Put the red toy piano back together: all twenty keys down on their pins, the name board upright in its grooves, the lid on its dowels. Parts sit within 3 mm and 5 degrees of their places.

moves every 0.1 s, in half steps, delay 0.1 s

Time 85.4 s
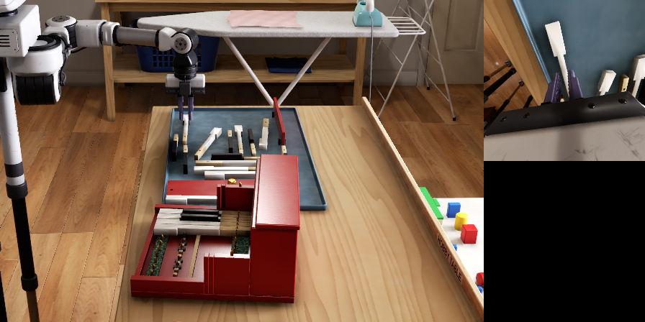C524 R462703779500600500600500503015e372644796

R500528500
R500522500
R500514500
R500508500
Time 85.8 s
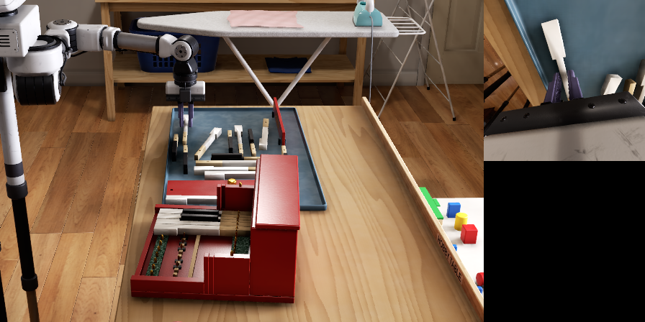C524 R462708779500600500600500503015e373646796

hold
hold
R500498500502500501492
hold
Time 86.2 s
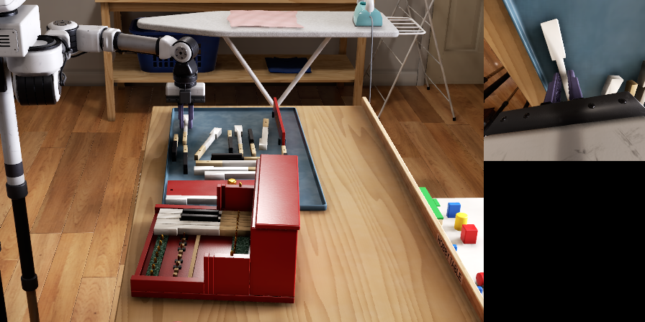C524 R462709779500600500600500503015e373647796

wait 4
R500500500500500500497
R500500500500500500497
R500500500500500500497
R500500500500500500497
hold
hold
hold
R500488500
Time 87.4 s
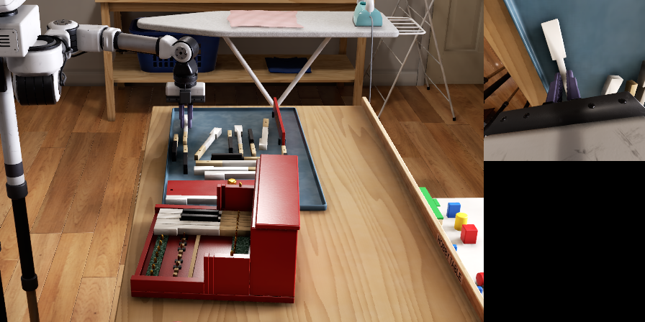C524 R462709779500600501600500503010e373646796

R499472496
R498456485
R495448467
R490454436
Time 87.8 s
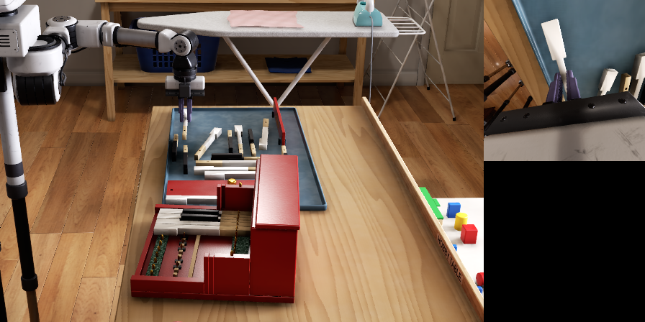C524 R462702777500600501600500503010e373644796

R485468410
R483484395
R483492389
R481496388
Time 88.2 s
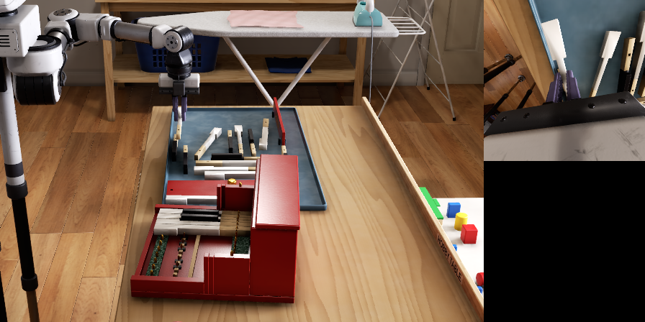C524 R458696758500600501600500503010e375638795

R482498386
R484498387e557498496
R485498387e569494491
R485498387
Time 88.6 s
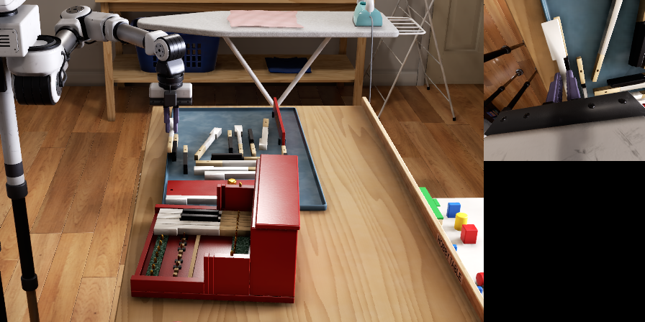C524 R454696734500600501600500503010e385636794

R486496385
R490496386500494500500
R492498385498484499500
R494498386498472499500
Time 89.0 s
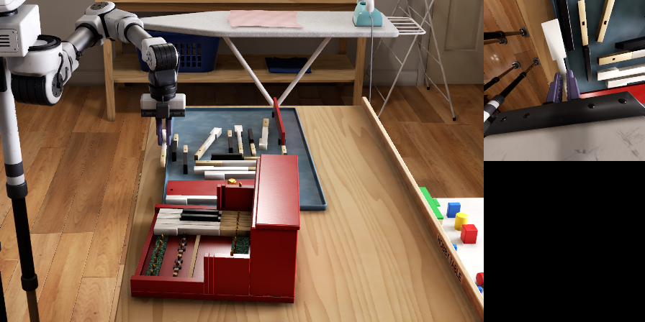C524 R451695710500600501600500506010e404632789

R496496386498462499500
R499496385500452500500
R501498384500446500500
R503498384498442499500e598492408
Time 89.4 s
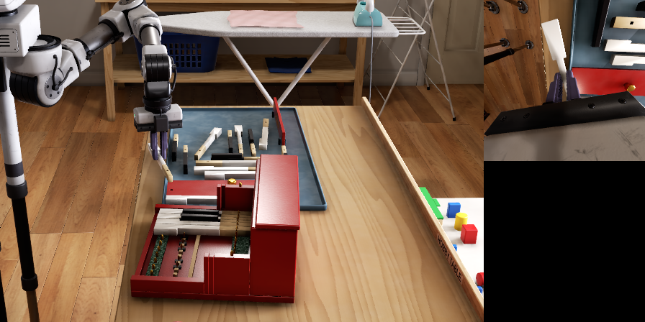C524 R450695686500600501594500535010e426625775

R504496387498440499500e592512406
R508496388498438499500e580502399
R511498386500436500500e570490391
R511496386500436500500e565512392
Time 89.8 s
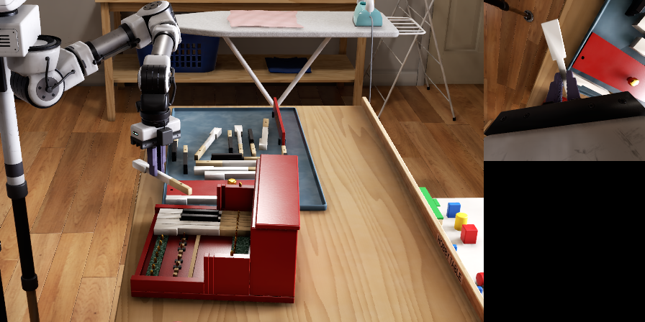C524 R452694662500600500570500571010e446623755

R513496387501438498500e557518392
R515498387499442498500e541502389
R516498388499446498500e529488390
R520498389498450499500e520492389
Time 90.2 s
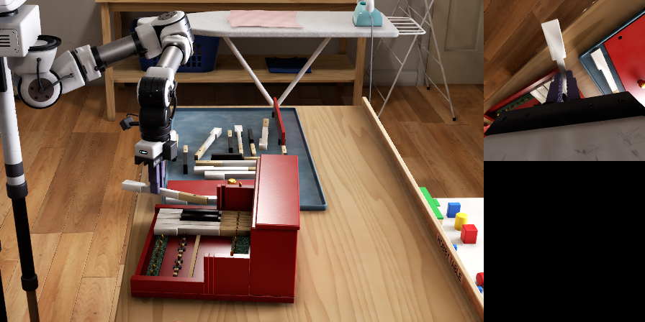C524 R454694638500600501534499594010e458624731

R529500390500458500500e515500392
R545502399500472500500e511510399
R560506411498484499500e509520415
R569510435
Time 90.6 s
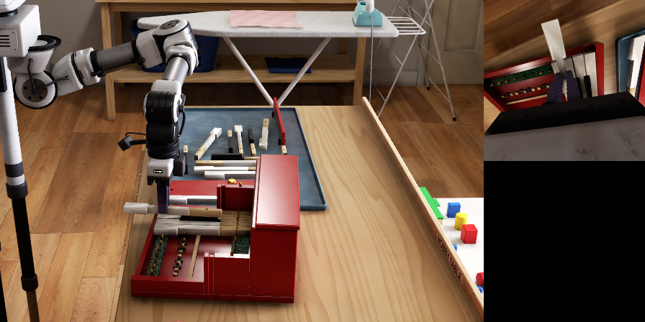C524 R461694616500600501508499600010e461624708

R570512460
R556510481
R537506494
R518502501501500498500
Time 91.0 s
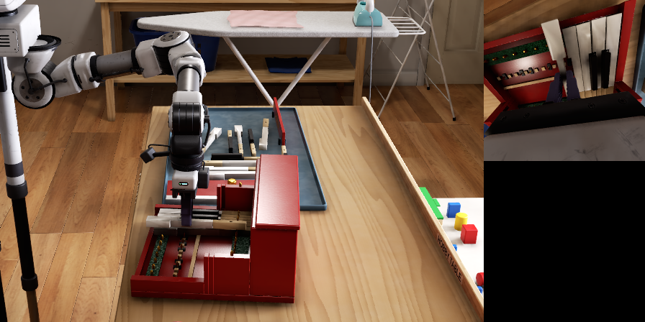C524 R474696608500600500506500600010e462629697

hold
hold
R500500500
hold
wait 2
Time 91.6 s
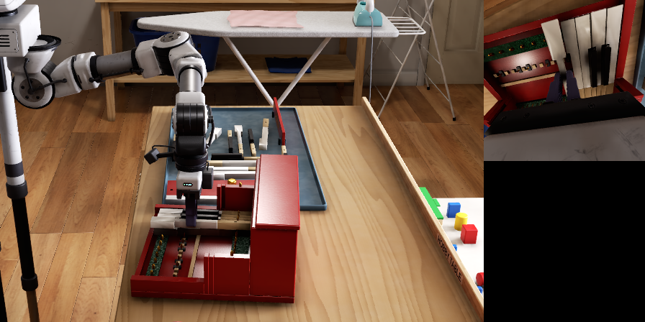C524 R475696608500600501506499600010e462629697

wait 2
R502502501
R502506501
R502510499
R502512499498500499500
R500512500
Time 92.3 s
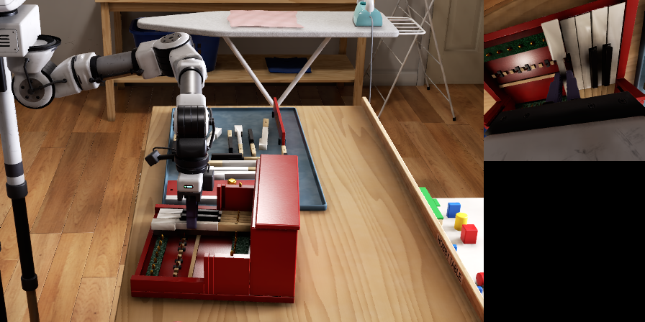C524 R476698608501600500506499600010e463630697

R499512502
R500512500
R500512500
R500512500
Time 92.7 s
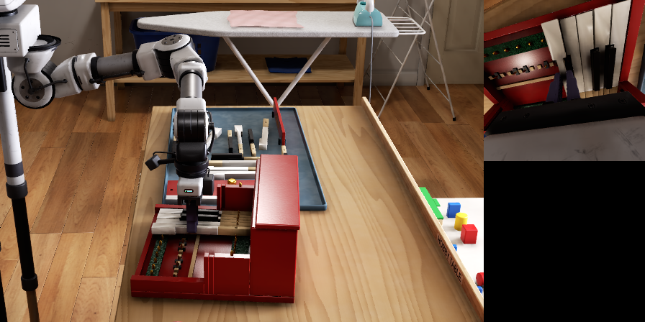C524 R476700608501600500506500600010e463631697

R500512500
R500512500
R500512500
R500510500
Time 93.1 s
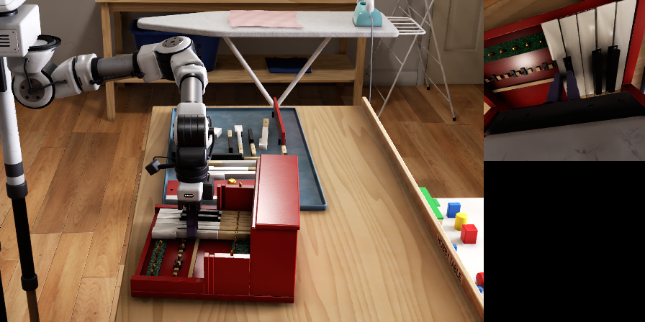C524 R476703608501600500506500600010e463632697

hold
hold
R500500500500500500510
R500500500500500500508
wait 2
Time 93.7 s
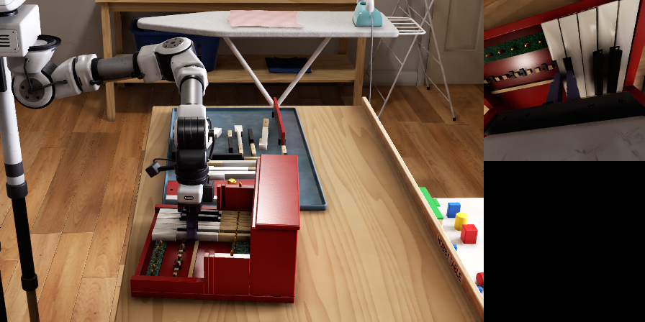C524 R476704608501600500506500600010e463633697

hold
hold
R500498500
R500488500
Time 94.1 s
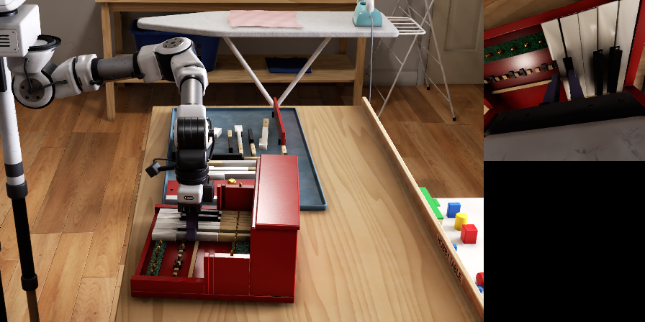C524 R476704608501600500506500600018e463633697

R502476501
R502464513
R504456530500500500497
R509466561500506500500
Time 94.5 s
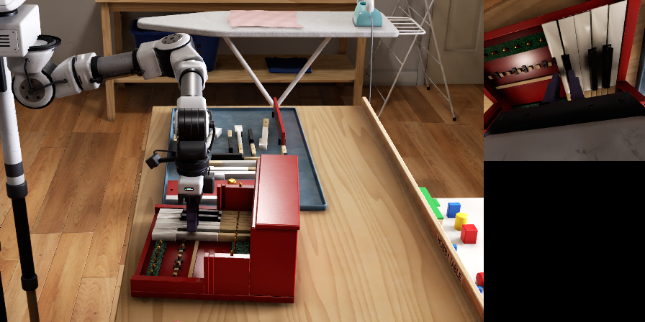C524 R476698609501600500506500600018e463630698

R513480589499516502500
R516494607499528502500
R515502611502536501500
R515504611502544501500
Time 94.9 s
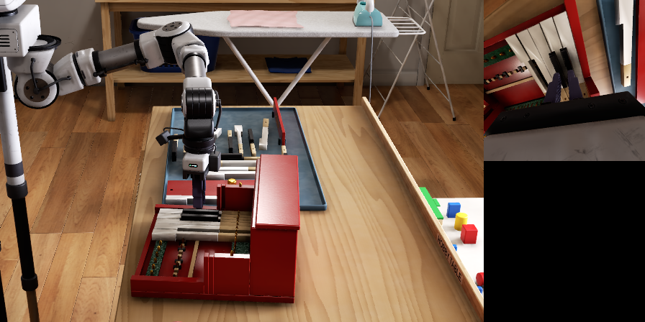C524 R479694628500600499520501598015e462627715

R516506613500550500500
R516506613500556500500
R516504613500558500500
R515504611502560501500
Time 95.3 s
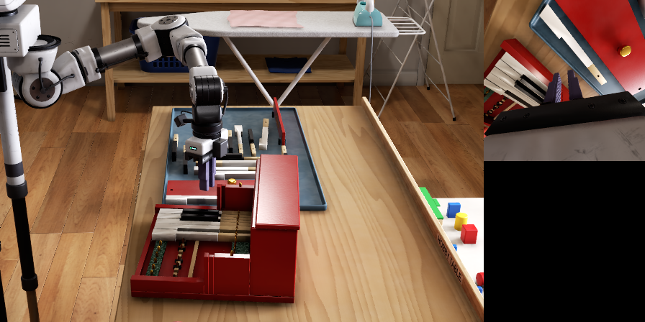C524 R482695652501600499555500584015e457628737

R515504611502560501500
R515504613500562500500
R516504613500560500500
R517504611500558500500
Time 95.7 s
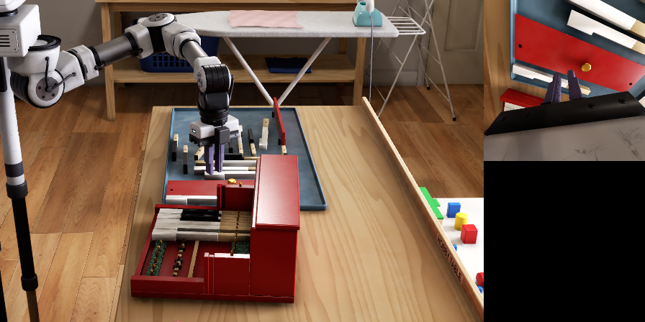C524 R486696676501600499585500552015e448632756

R515506611502554501500
R515506613502548501500
R516504613500544500500
R516504613500534500500
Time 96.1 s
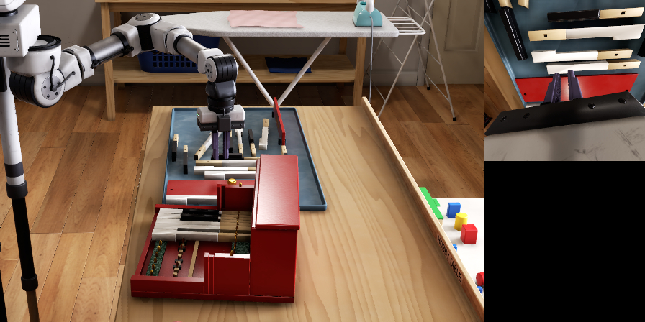C524 R489697699500600500598500518015e436635771

R515504613500522500500
R515506611500512500500
R516508609
R515510598
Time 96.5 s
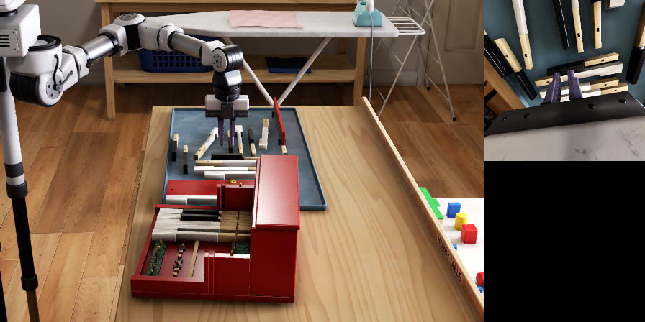C524 R493698723500600499600500503015e424638781

R511512583
R506514556e482514511
R505514533e489512507
R502510513e497510503
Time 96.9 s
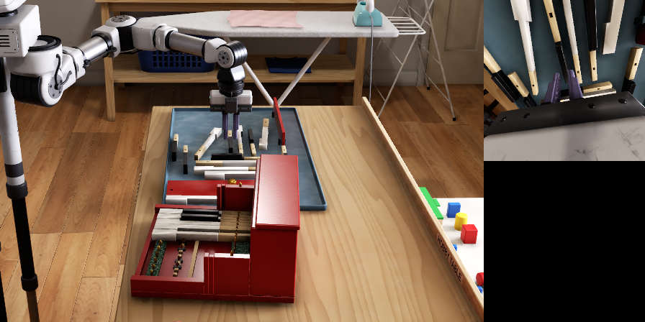C524 R495701738500600499600500503015e417640785

hold
R500500500
hold
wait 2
R500510500
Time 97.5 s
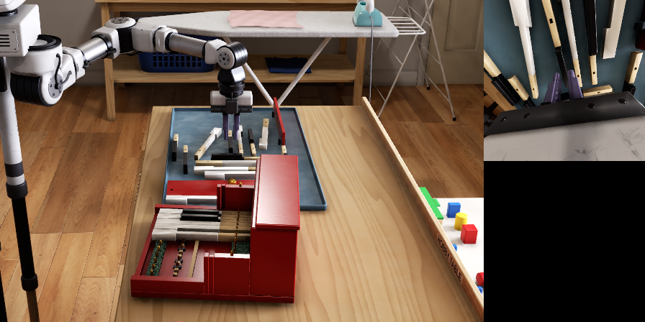C524 R495702739500600500600500503015e417641786

R500522500502500501500
R500524500
R500518500
hold
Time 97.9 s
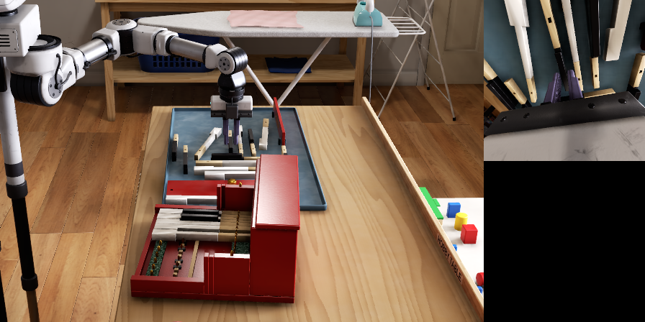C524 R495705739500600501600500503015e417643786

hold
R500500500500500500492
hold
hold
hold
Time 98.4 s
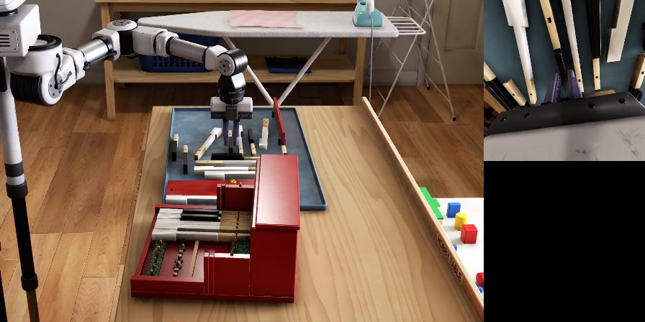C524 R495706739500600501600500503011e417643786

hold
hold
R500500500500500500496
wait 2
R500488500
R499472498
R498454487
R493442467
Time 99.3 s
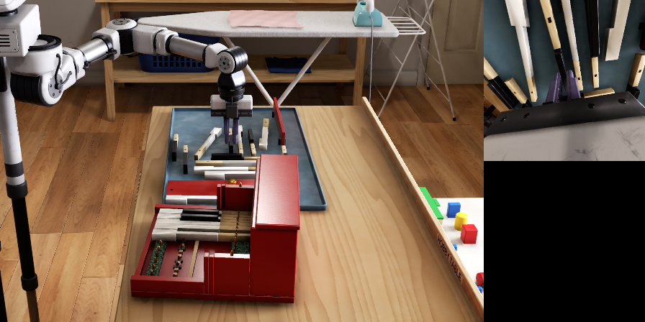C524 R495703739500600501600500503010e417642786

R488444436
R483456409
R481470394
R480480390
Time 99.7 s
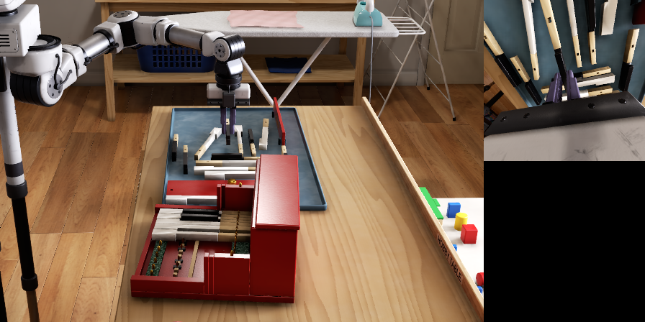C524 R493692727500600501600500503010e421636782

R480482390
R479482389
R479482389
R479482387500502500500
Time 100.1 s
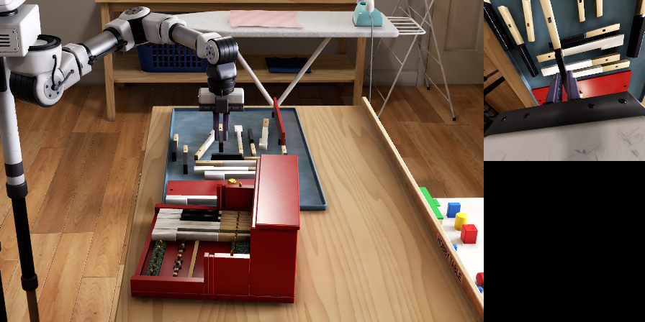C524 R488688704500600501600500503010e431631774

R481482388500514500500
R480482390498528499500
R479482389498546499500
R479482389498560499500
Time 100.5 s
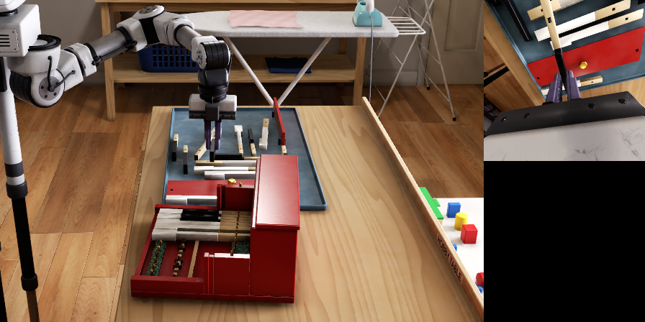C524 R484685680500600501600500493010e443628761

R480484392500568500500
R481484396500574500500
R482484399500576500500
R481484401498576499500
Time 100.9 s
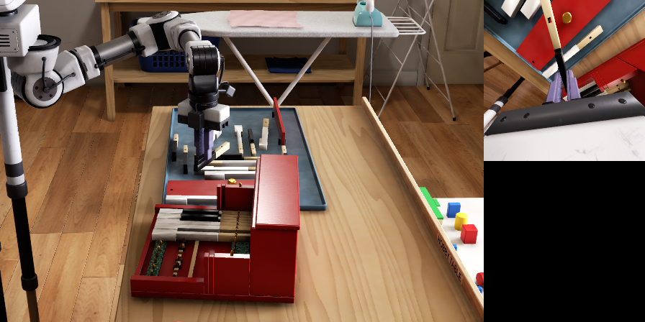C524 R479681658501600501585500448010e454628744

R481486401498576499500
R481484401500576500500
R481484396500574500500
R481484394500570500500
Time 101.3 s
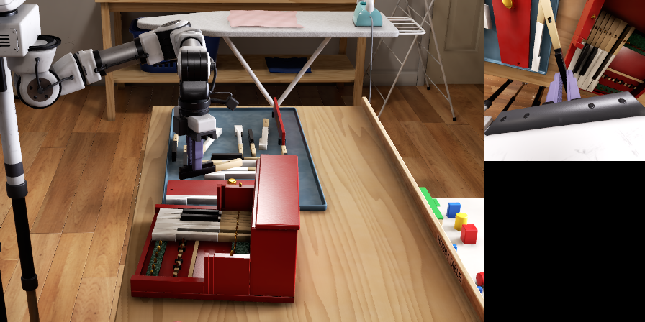C524 R475678637501600500544500410010e461629726

R484492399498560499500
R489506411498548499500
R502530438498530499500
R512554466500516500500
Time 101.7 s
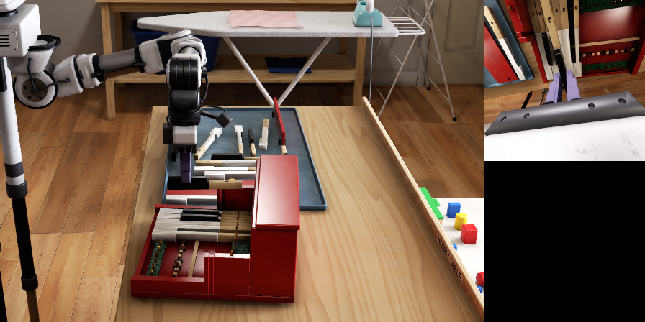C524 R472676616501600500502500400010e463630705

R520568487
R523570494
R519556499
R511536499
